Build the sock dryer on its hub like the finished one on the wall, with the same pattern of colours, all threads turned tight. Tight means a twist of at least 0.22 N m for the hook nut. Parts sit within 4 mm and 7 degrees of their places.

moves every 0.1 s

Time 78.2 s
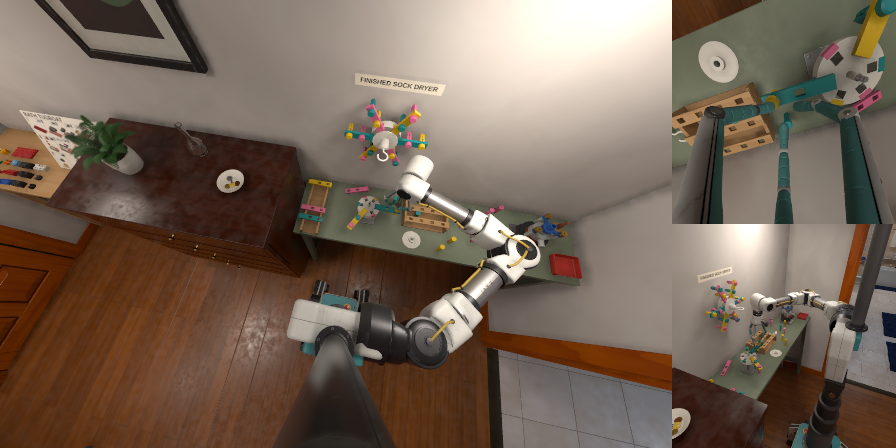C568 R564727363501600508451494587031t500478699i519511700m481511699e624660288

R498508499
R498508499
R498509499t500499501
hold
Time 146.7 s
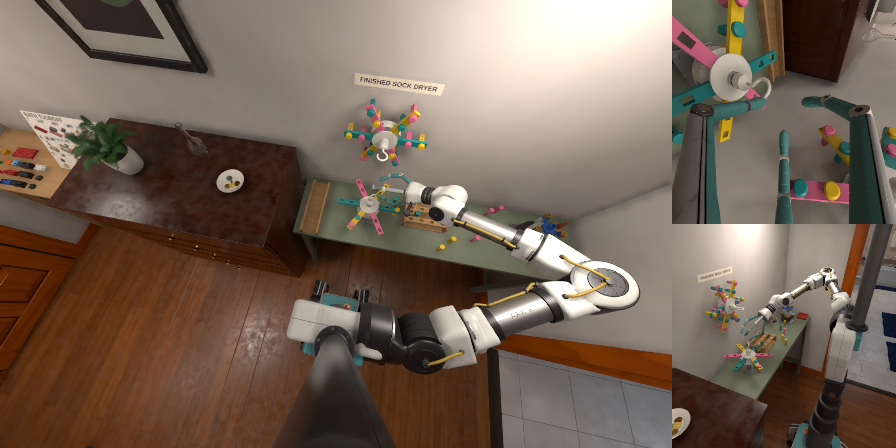C568 R539699369434558547471422555060t500464699i532518699m469518699e632625261

R491470500512475464500e494494512
R490475493512476464500e490486513
R488479488512476463500
R486483482512476463500
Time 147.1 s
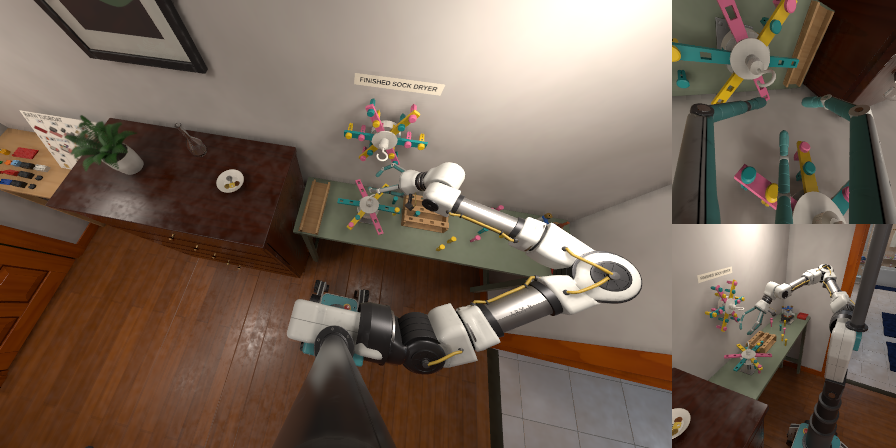C568 R537692367450577540428438530060t500464699i532518699m469518699e629619266

R485487478511475463500
R486492476510474464500
R486496477508473464500e472463515
R488502479507471466500e470466516
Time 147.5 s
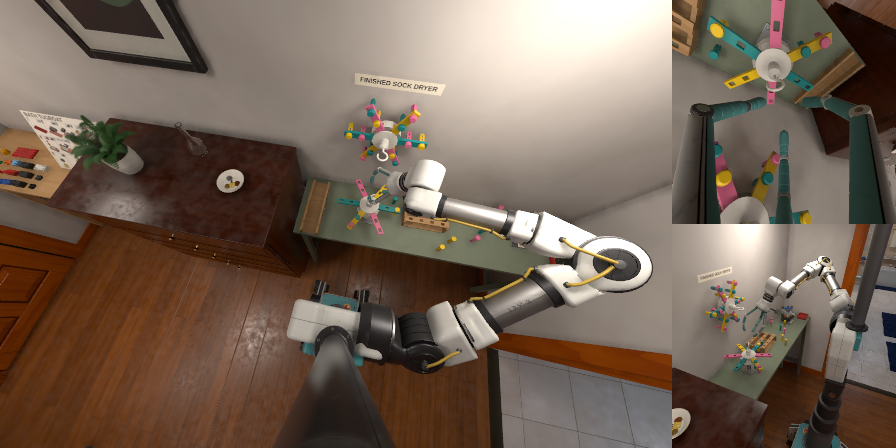C568 R535691359474589537404472499060t500464699i532518699m469518699e621607271

R488507481504469468500
R491513484502466470500
R493518487500464472500
R495524491498462475500e479494523
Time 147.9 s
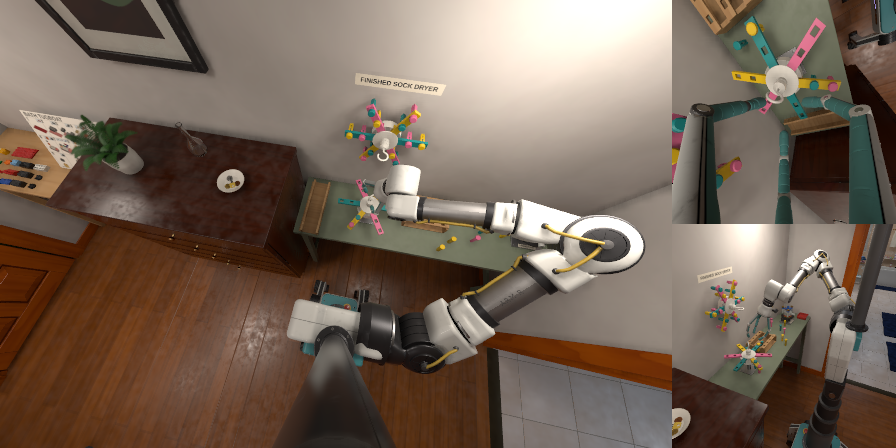C568 R534696354492594533408506460060t500464699i532518699m469518699e611598278

R496529494497461478500e482500524
R497532496495460481500e485505524
R498534497494459483500e487510525
R498534498493459485500e488512524
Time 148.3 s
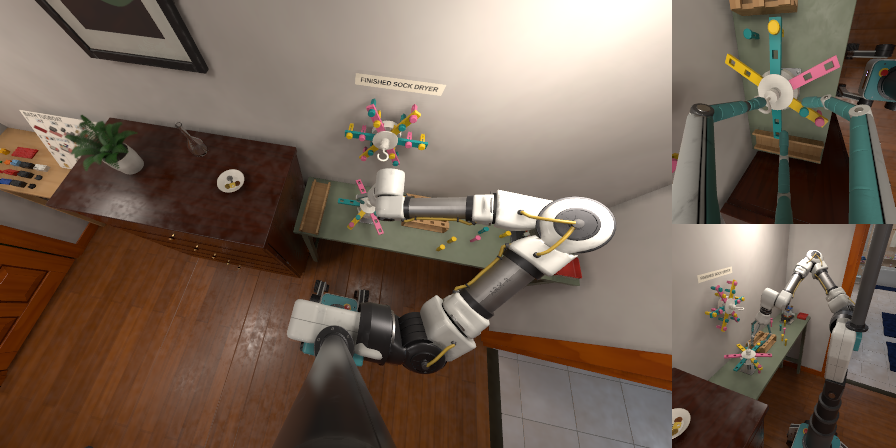C568 R534707352500597525439520423060t500464699i532518699m469518699e605599287

R498532498493461486500
R498527498494467489500
R498521498496474491500
R499513499497483495500
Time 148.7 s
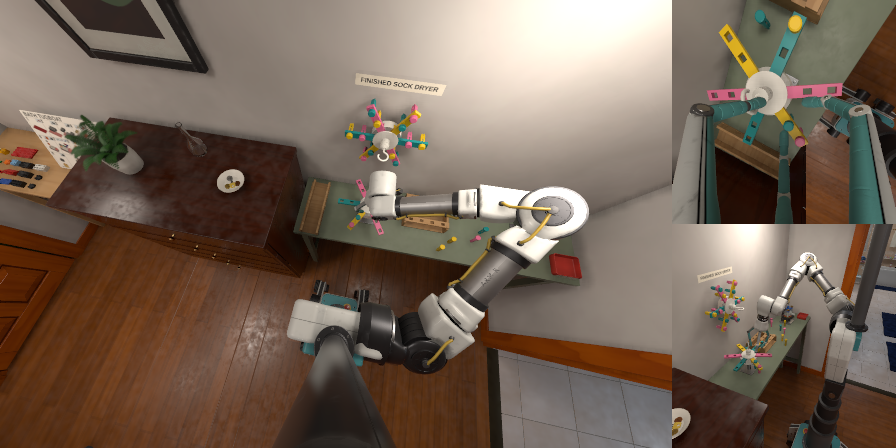C568 R534715351504598519472520406060t500464699i532518699m469518699e601603294

hold
hold
hold
hold
R492499501
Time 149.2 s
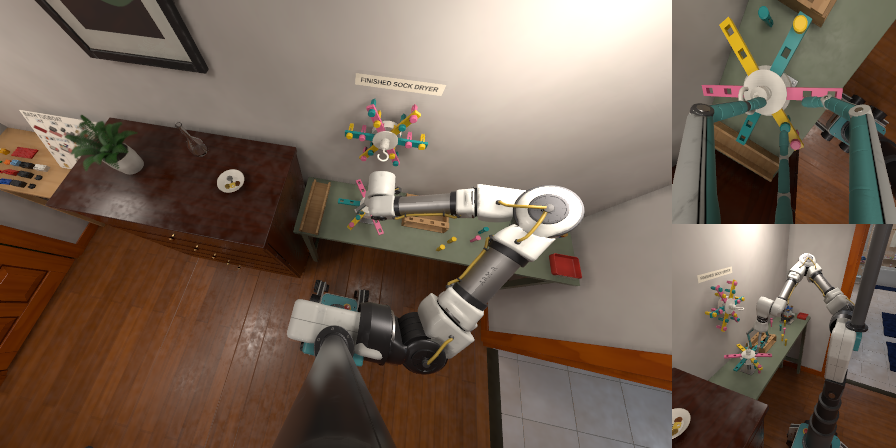C568 R534717351504598518479518404060t500464699i532518699m469518699e600604295

R486499503501500499500
R483499509
R484498515t500498501
R491499519e491502508
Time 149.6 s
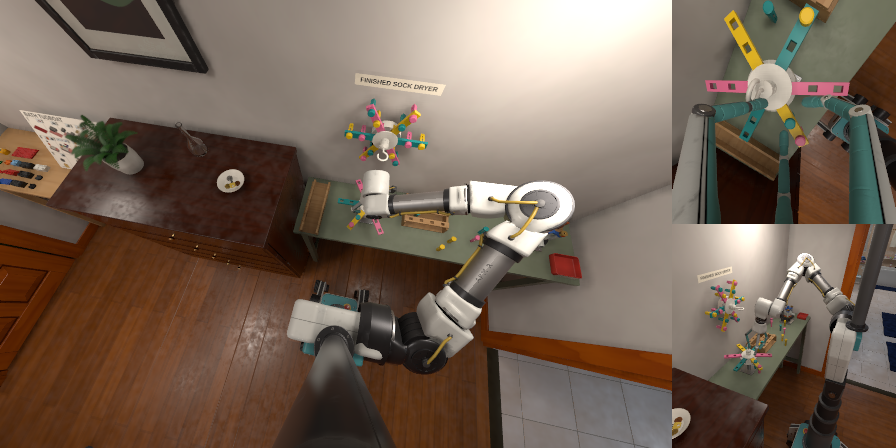C568 R530717354505598519479520404058t500467699i532518699m469518699e596604299

R500499520t500495501e497504505
R510499517e504504500
R516499513t500495501e511505496
R520499504t500496501e515504491
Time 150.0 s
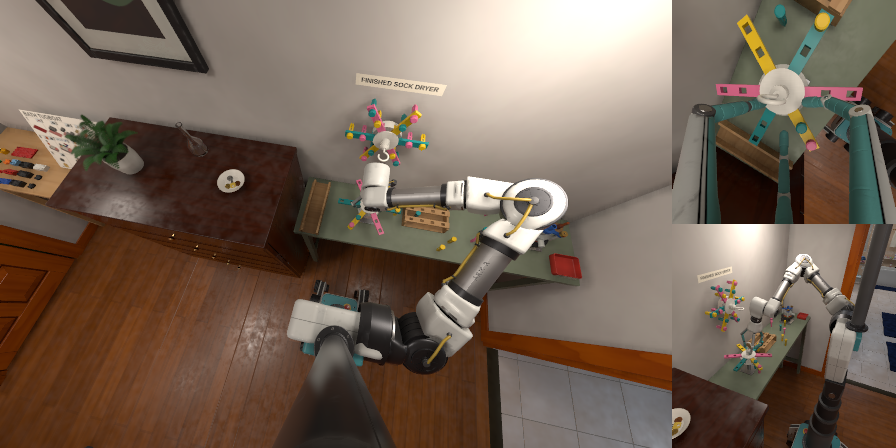C568 R531717359505598519480519404059t500465699i532518699m469518699e596605299

R519499496e518503488
R515499488t500497500e517501487
R510499482e514499488
R501499479t500502499e508497491
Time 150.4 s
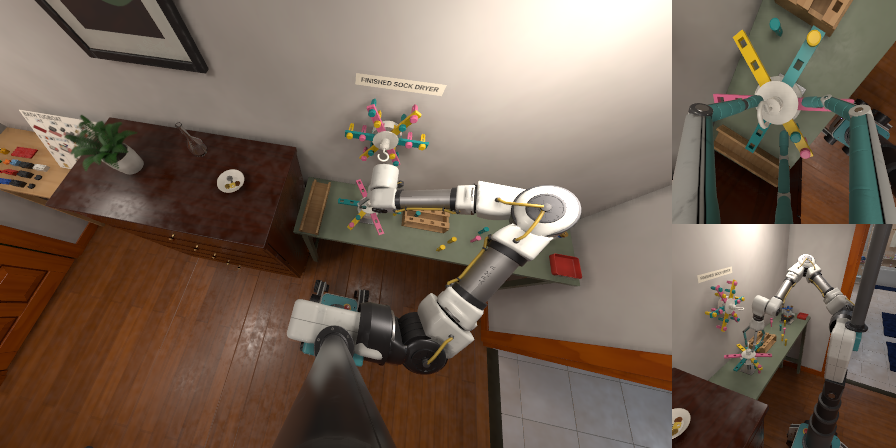C568 R538717357505598519480520404064t500458700i532518699m469518699e601605295

R493499479t500504499e503496495
R485499484t500506499e496497501
R480498490t500508499e491497506
R477499498t500508499e487499510
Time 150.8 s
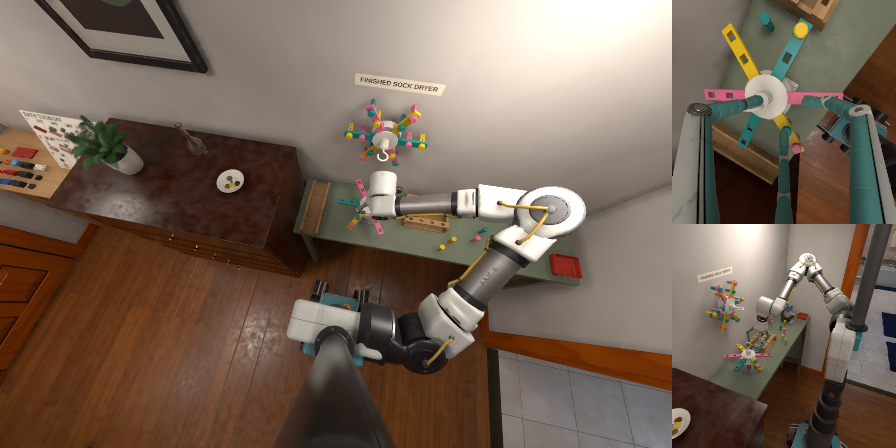C568 R535717352505598519479520404064t500458700i532518699m469518699e600604295

R477499506t500508499e485499512
R482499514
R489498519
R498499520t500497501
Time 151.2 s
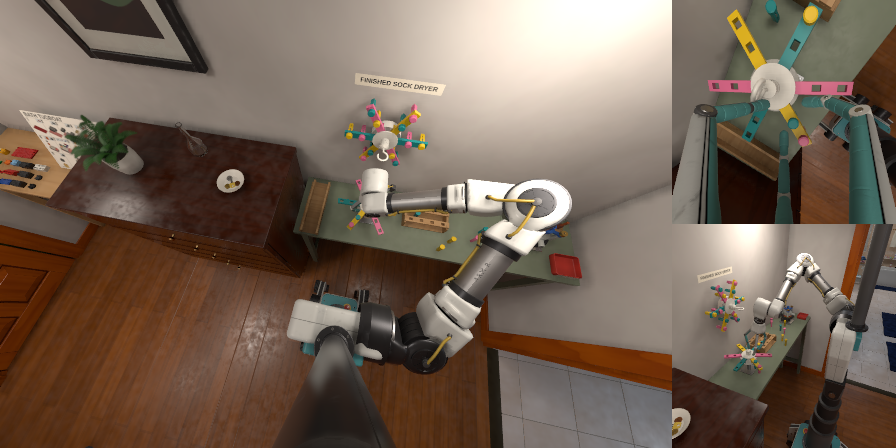C568 R529717355505598519479519404056t500470698i532518699m469518699e595603299

R507499519t500494501
R515499513t500493501
R520499506t500493501
R520499496t500494501
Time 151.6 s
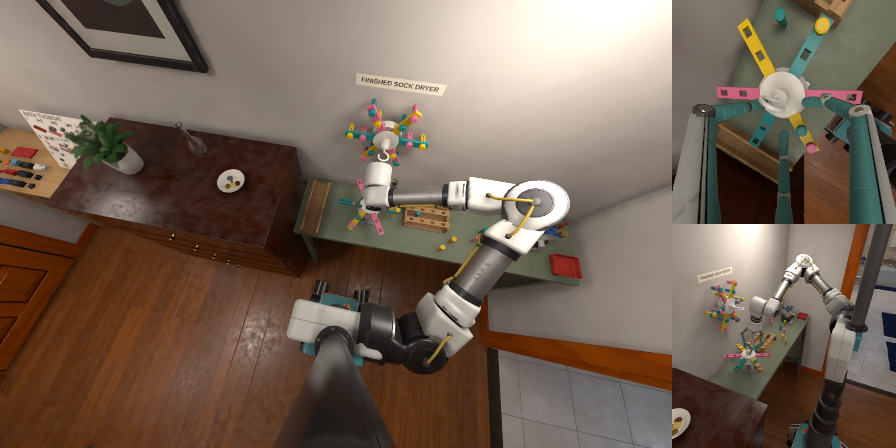C568 R534717360505598519480519404059t500466699i532518699m469518699e598605299

R517498489
R510499483t500497501e513497487
R503499480e508496490
R493499480t500502500e501494495
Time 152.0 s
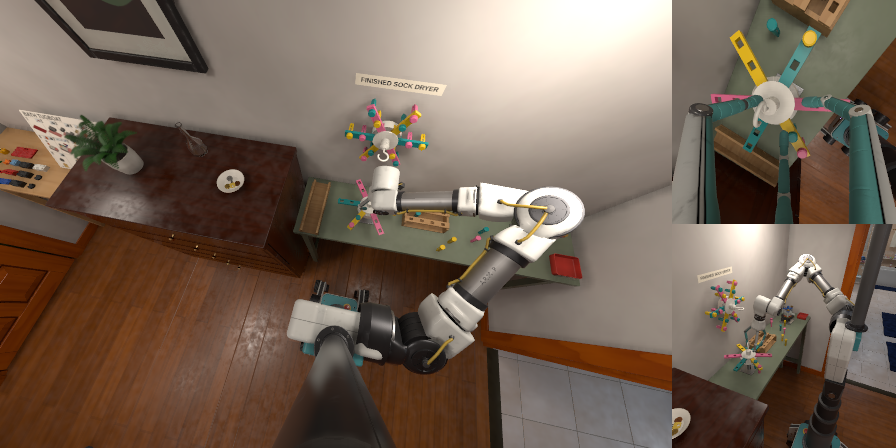C568 R538717356505598519480520404064t500458700i532518699m469518699e602605294

R486499483t500505499
R480499490t500507499
R478499496t500508499
R482499499t500508499
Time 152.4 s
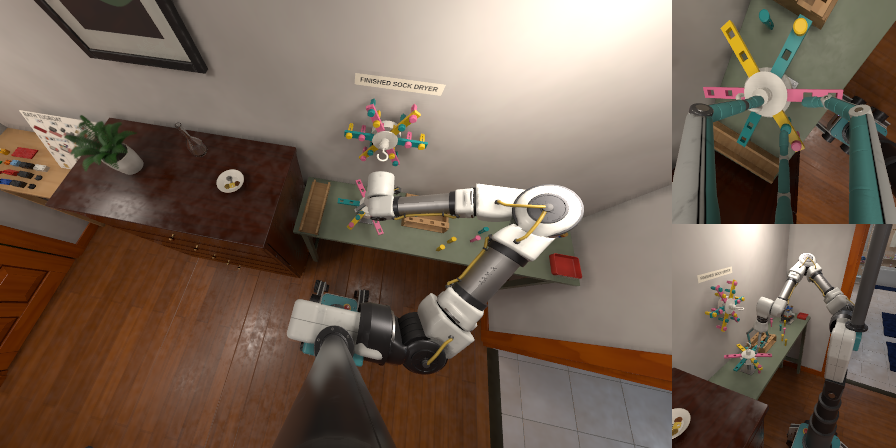C568 R533717352505598519479519404060t500463700i532518699m469518699e598603296

hold
R493499501
hold
Rt500499500
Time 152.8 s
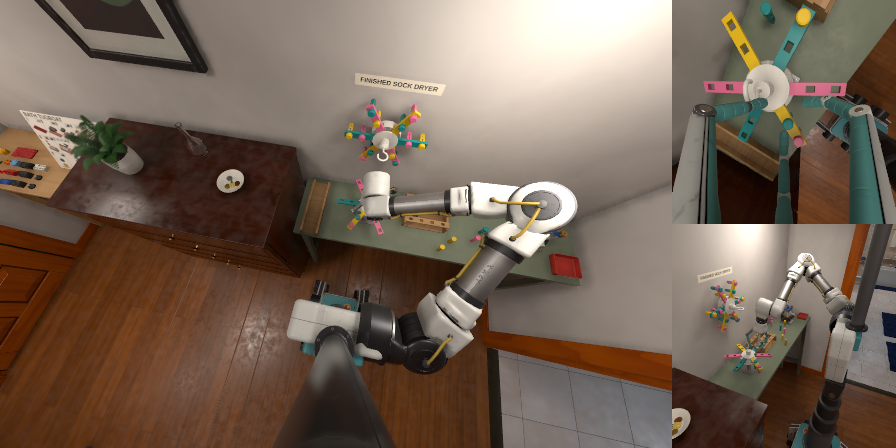C568 R531717352505598519479519404059t500466699i532518699m469518699e597603297

hold
R496498503t500499500
R493498509t500499500
R491498515t500498500
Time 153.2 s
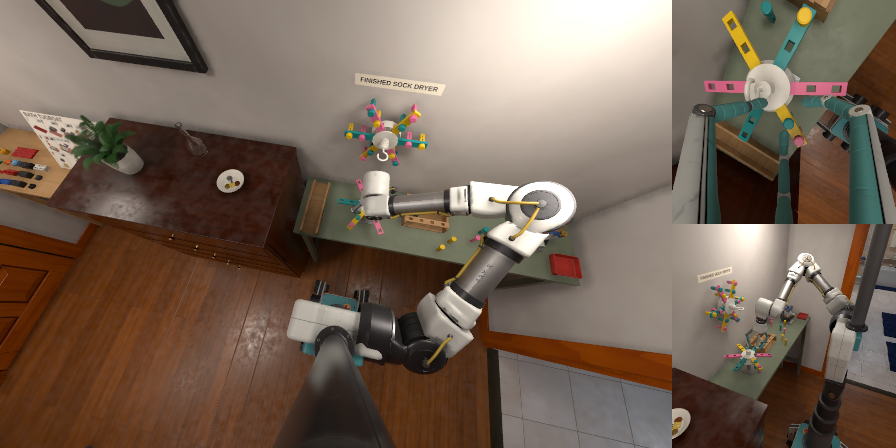C568 R530717353505598519479519404058t500466699i532518699m469518699e596603298

R494499520
R501499520t500495500
R510499518t500495501
R516499512t500494501e511504495
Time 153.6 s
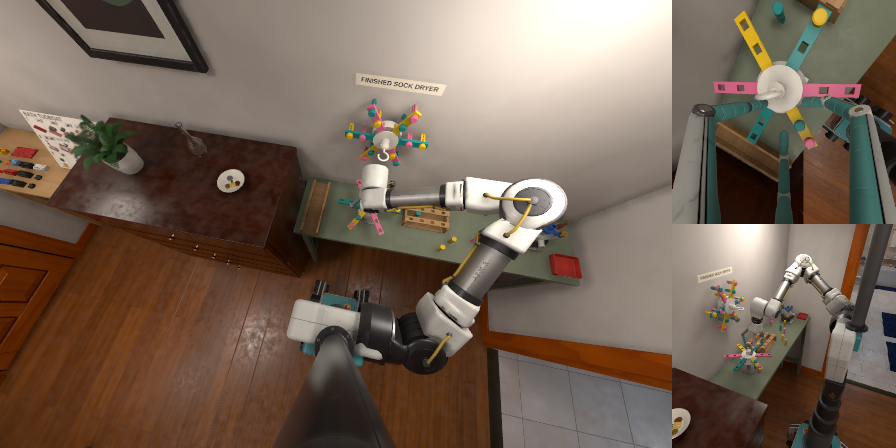C568 R531717359505598519480519404059t500465699i532518699m469518699e596605300

R520499503t500495501e515502490
R519499495e517500487
R515498487e516500487
R509499482e513499488
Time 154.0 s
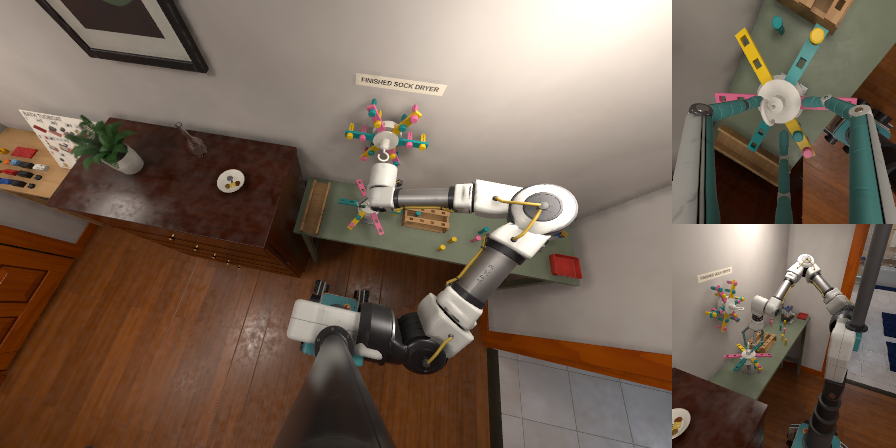C568 R537717358505598519480519404063t500459700i532518699m469518699e600605296

R500499479t500502500e508498492
R492499480t500504499e502497496
R485499484t500505499e495497502
R480499491t500507499e490497507
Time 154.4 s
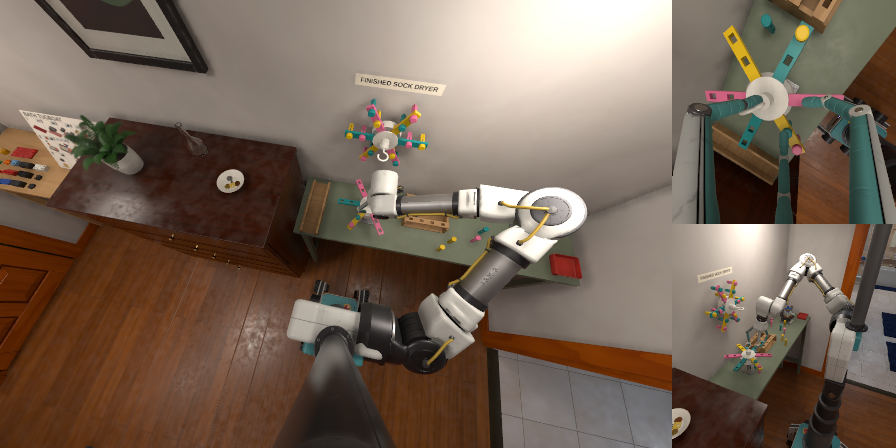C568 R536717352505598519479520404064t500458700i532518699m469518699e601604294

R477499499t500508499e486499511
R477499507t500508499e485501513
R482499516t500503500e487503512
R490499520e492504509
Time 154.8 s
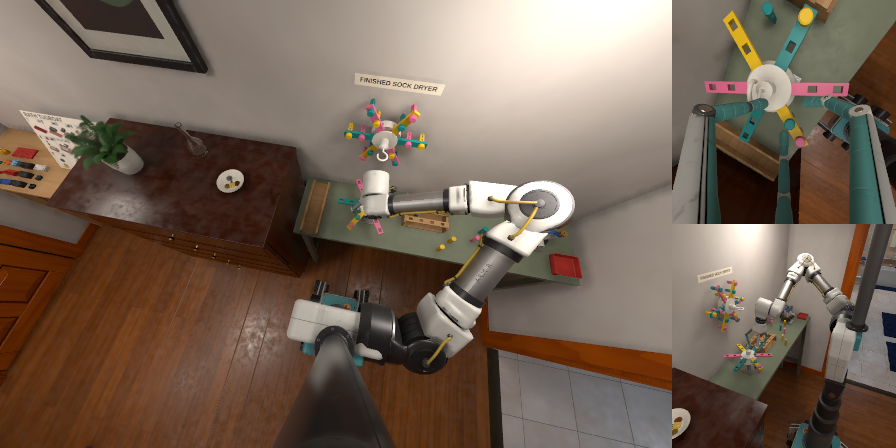C568 R530717353505598519479519404058t500467699i532518699m469518699e595603299

R499499520t500498501
R508498518t500495501
R516499512t500494501
R520499506t500492501
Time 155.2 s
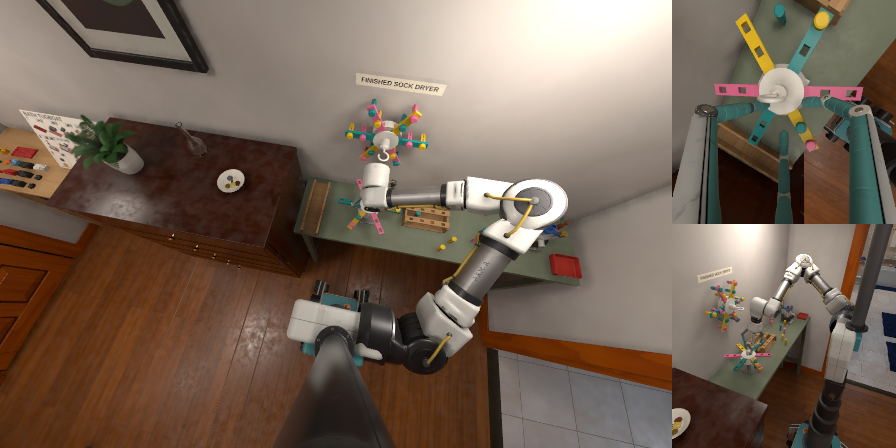C568 R531717359505598519480519404056t500469699i532518699m469518699e596605300

R520499496t500492501
R516498489t500493501
R510498483
R503499480e508496490
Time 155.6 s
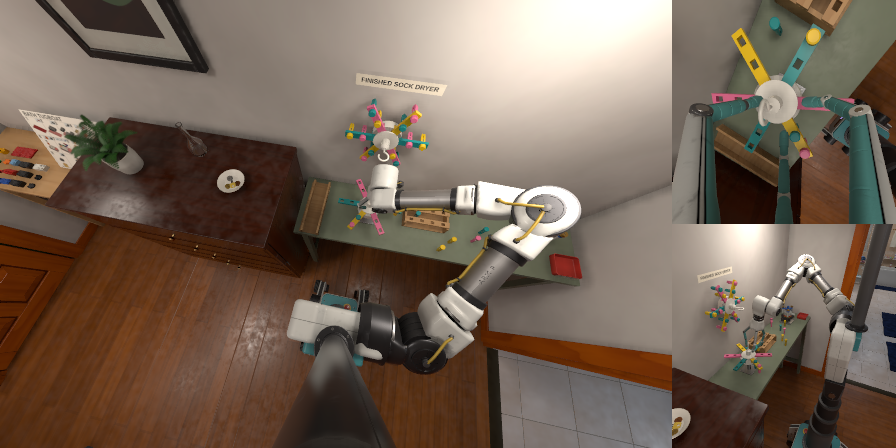C568 R537717357505598519480520404064t500458700i532518699m469518699e602605295

R494499480
R486499484t500504499
R480499491t500507499
R479499496t500509499
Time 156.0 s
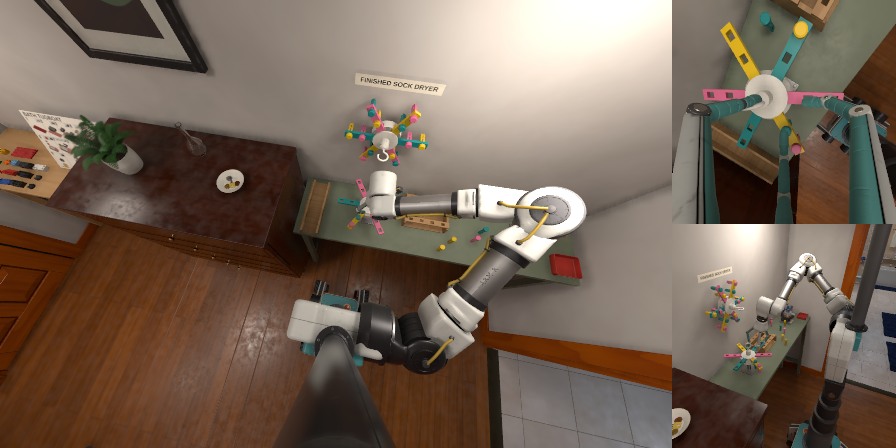C568 R535717352505598519479519404065t500457700i532518699m469518699e600604295

R482499498t500509499
Rt500505499
hold
hold
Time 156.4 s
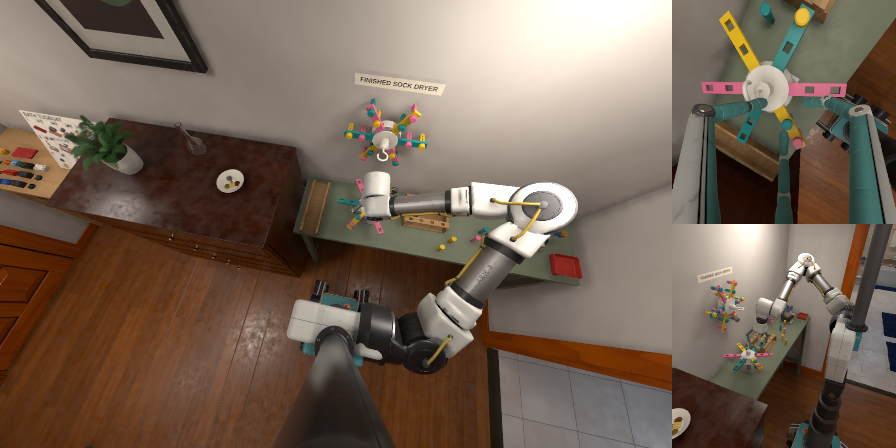C568 R531717352505598519479519404059t500466699i532518699m469518699e597603297

hold
R498487501499499501500t500501500i499499500m501499500
R500476503t500505500i493496499m507496499
R503469513498499501500t500506499i491494498m509495498e505492490
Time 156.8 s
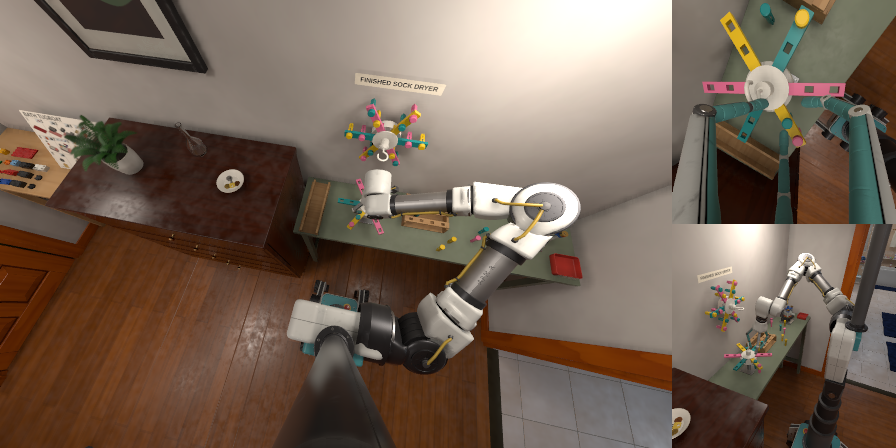C568 R531715352505598518479518404053t500469699i529517699m471517699e598602296

R505473522497500501500t500497501i501500500m499501500e501495496
R507494528t500495501
R506517528497500500500i505503501
R505536522498500500500
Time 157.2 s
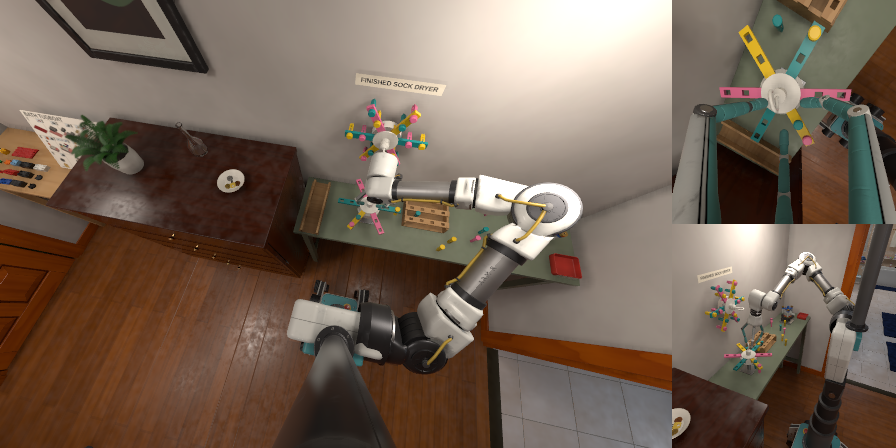C568 R534711360503599515479515403056t500466699i530517699m470517699e598603297

R503542516498500500500t500503500i498499500m502499500e496525520
R502539510t500505500i496498500m504498500e497521516
R501530506t500504500
R500518502t500503500i497498500m503498500
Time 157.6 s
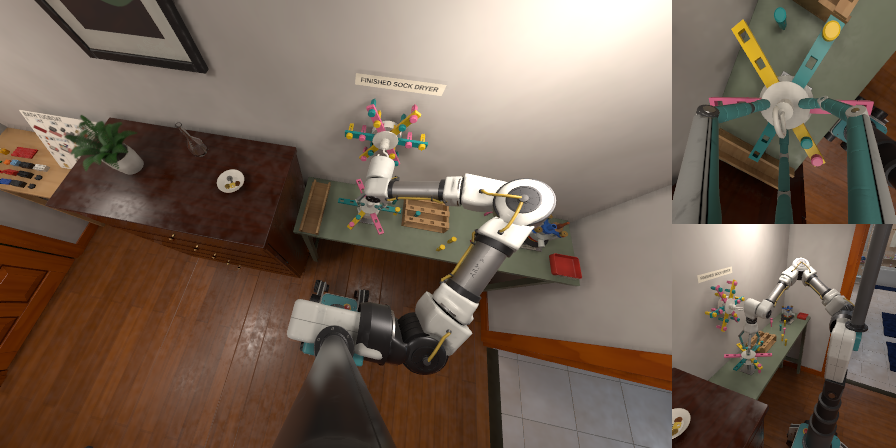C568 R535724364503599512479513403048t500470699i527515699m473516699e596611303

R499508500t500507498i491495498m508495498
R499502499t500499500i500500501m500499500
Rt500497501i502501501m498501501
Rt500496501
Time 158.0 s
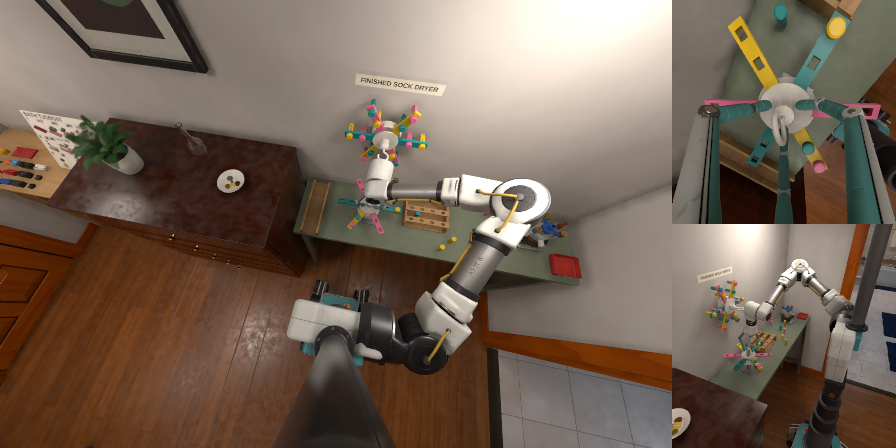C568 R535727365503599513479513403044t500471699i524514700m475514699e596612304

hold
Rt500506500i494497500m505497500
Rt500511500i489494500m510494500
R499499500t500507500i495497500m506497500
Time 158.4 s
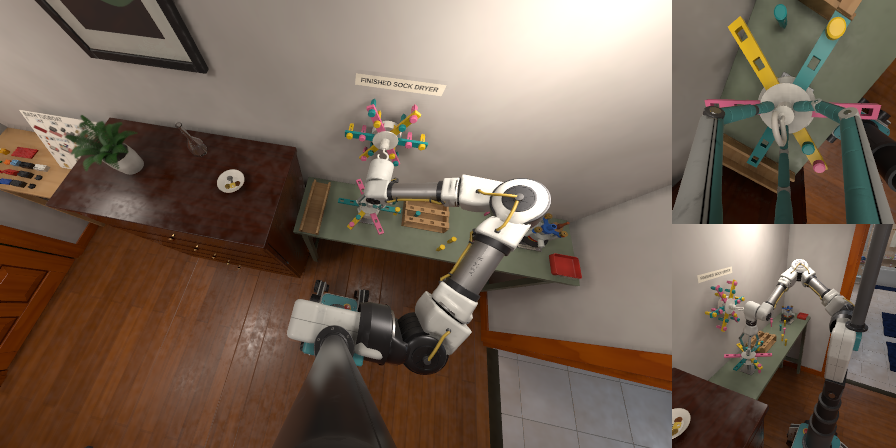C568 R535727365503599513479513403030t500479700i518510700m481511700e596612304

Rt500509497i488493496m512493496
Rt500518493i476486489m523487490
Rt500521492i472484487m527485488
Rt500521493i471483487m528484488
Ri471483487
Rt500521493
R499498499i470483487
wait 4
R499497499
hold
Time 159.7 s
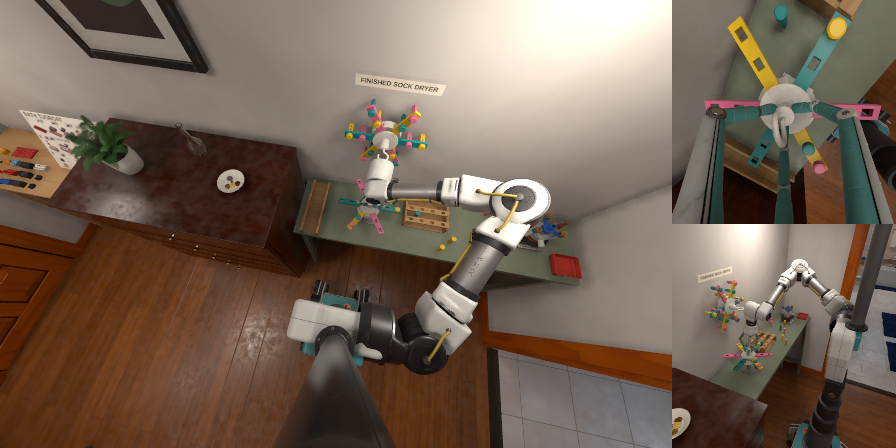C568 R536727364503599513479513403023t500483698i516510698m485509698e596612304

hold
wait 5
R499497499501507501500
R499497499501514502500
R499497499501520503500
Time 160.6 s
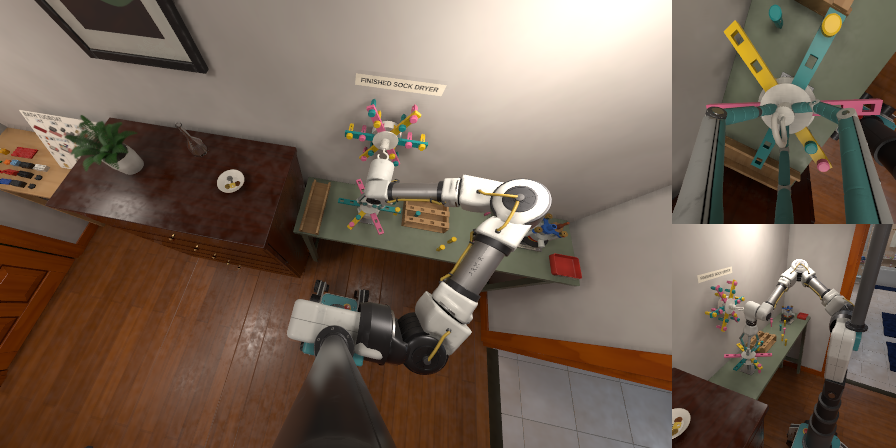C568 R536727364503599513473513405023t500483698i516509699m485510698e596612303

R499497499501522503500t500524491i466481484m532481484e499498499
R499497499501523503500t500527489i462479480m536478481
R499497499501523502500t500530487i458477477m539476478
R499497499501523502500
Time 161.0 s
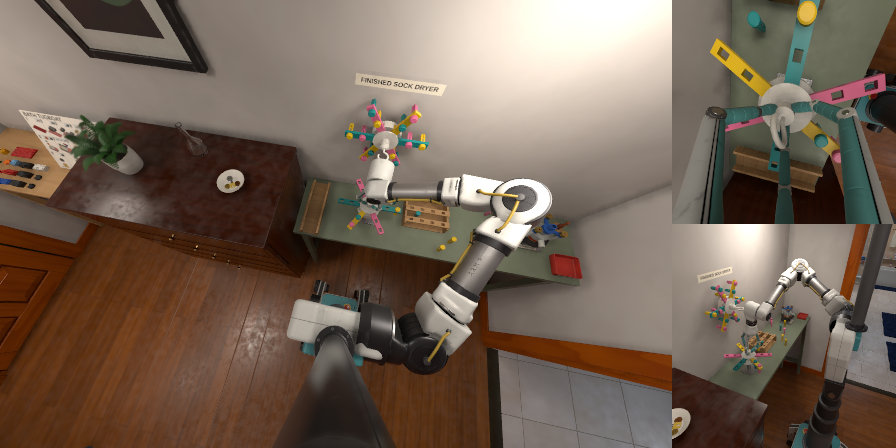C568 R536727364503599513446512417023t500483697i517508698m486510698e596611303

R499497499501523503500
R499497499501523503500i456479478m537474479e499497499
R500497498501522503500
R500497498501518502500i454483478m534471479
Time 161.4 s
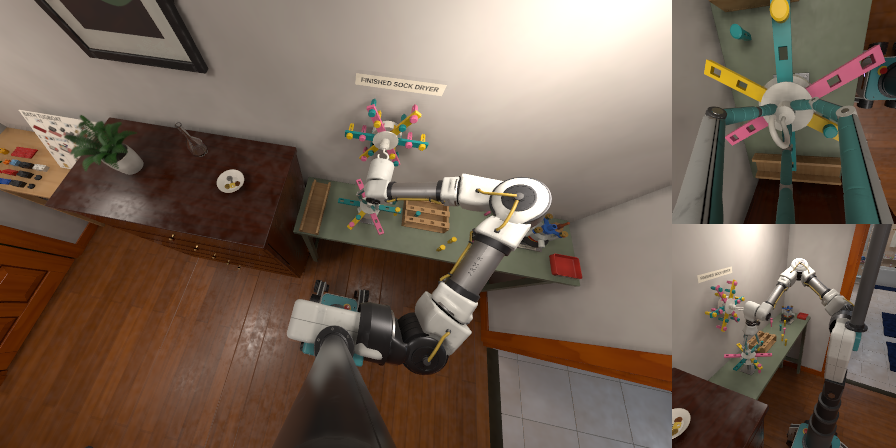C568 R536727364503599513426511433023t500483697i519506699m489512698e595610303

R500497498501513501500i453484477m533470479
R500497498500510501500
R500497498500509501500i453485477m533469479
R500498498500508501500
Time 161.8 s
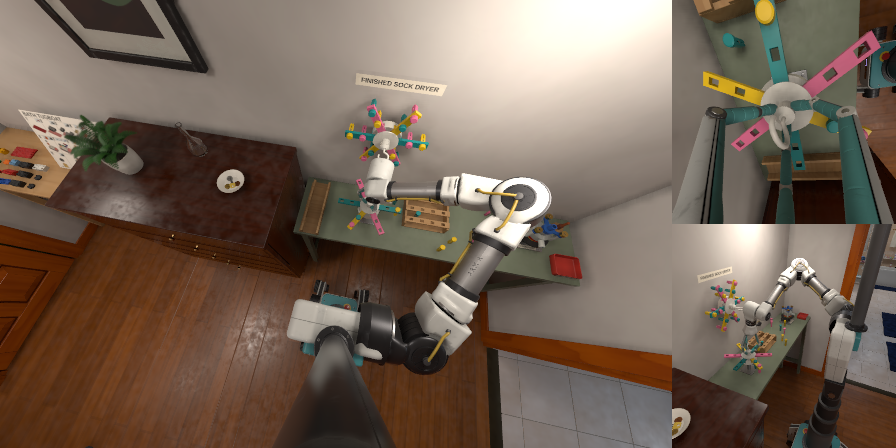C568 R536727364503599512420510441023t500483697i519506698m488512698e595610303

R500497498501508501500i452486477m532468479e506506499
R499499499500499500500e502502500
hold
hold
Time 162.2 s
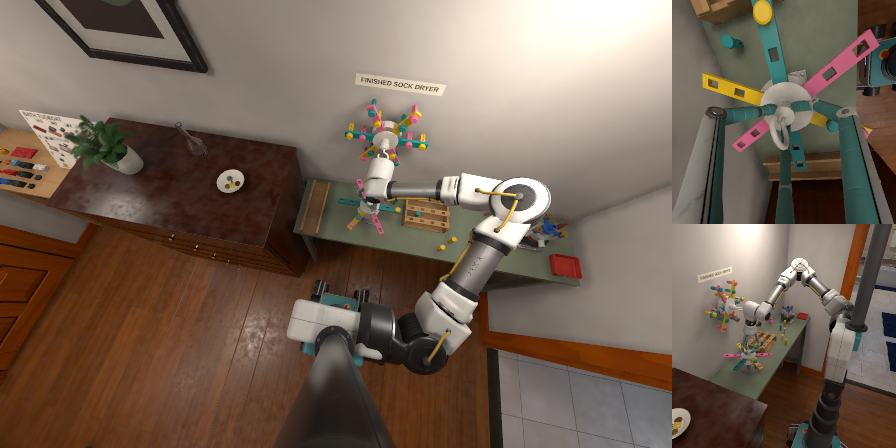C568 R536727365503599512419509442023t500483697i518507698m487511698e595610304

Rt501529488i452486477m533467478
R499498499
R499498499501502500500
R499498499501507500500
R499498499501512501500t501530488i451487477m533467478
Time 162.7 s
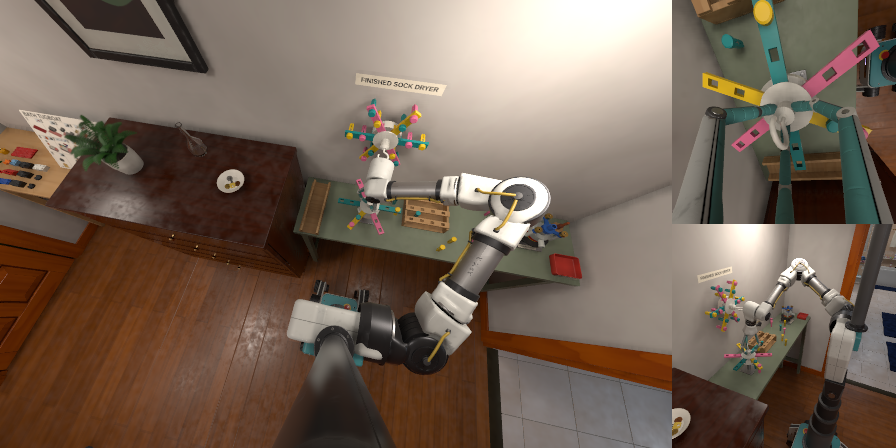C568 R536727365503599512419510442023t500483697i518508698m487510698e595610304

R499498499501512501500
hold
hold
Rt501529488i451488477m533466478
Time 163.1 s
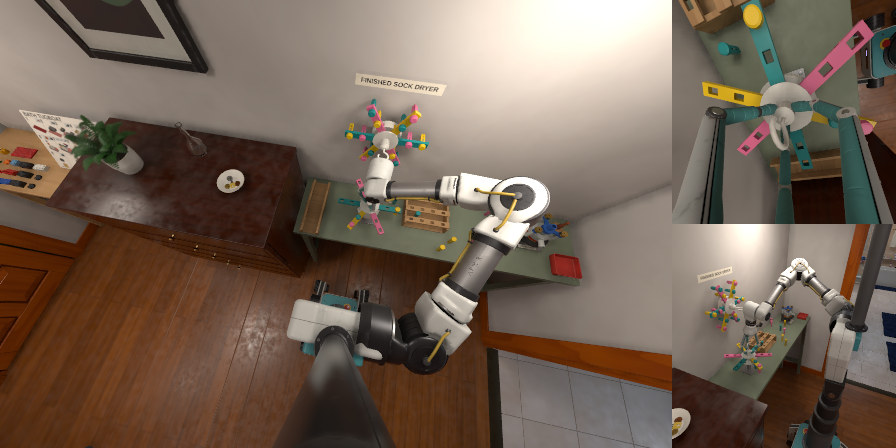C568 R536727365504599512413509451023t500483697i517508698m487510698e594610304

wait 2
Rt501517494i473490490m521482490
Rt500502500i497499500m502498500
Rt500499500i501500500m499500500
Rt500499500i500501500m498500500
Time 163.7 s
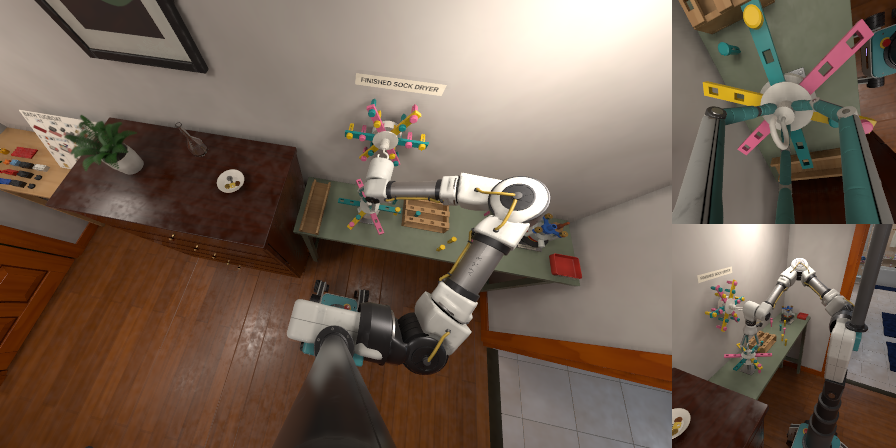C568 R536727365504599512413509452027t500481698i520508699m485512699e594610304

Rt500499499i500501499m498500499
Rt500498500i501502500
Rt500490501i507506500m491504500
Rt500486502i510509501m487505501
Ri508506500
